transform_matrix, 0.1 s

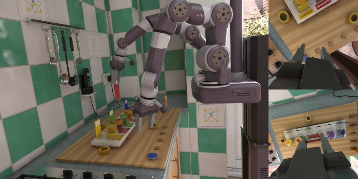R 580 -20 294, 30 -1 -95, 0 -100 1, 49. L 354 249 123, 25 -20 -95, -63 -77 0, 57. Base. Camera 122 1064 443, 30 -94 -18, -95 -29 -10
right matrix: 0.954 -0.004 0.299 0.580 -0.002 -1.000 -0.007 -0.020 0.299 0.006 -0.954 0.294; gripper: 0.049
left matrix: 0.732 -0.635 0.248 0.354 -0.602 -0.773 -0.202 0.249 0.320 -0.001 -0.947 0.123; gripper: 0.057
base: 0.000 0.000 0.000

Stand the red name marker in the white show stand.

right matrix: 0.952 -0.002 0.306 0.595 -0.003 -1.000 0.002 0.044 0.306 -0.002 -0.952 0.260; gripper: 0.039
left matrix: 0.730 -0.641 0.238 0.331 -0.610 -0.768 -0.197 0.302 0.309 -0.002 -0.951 0.093
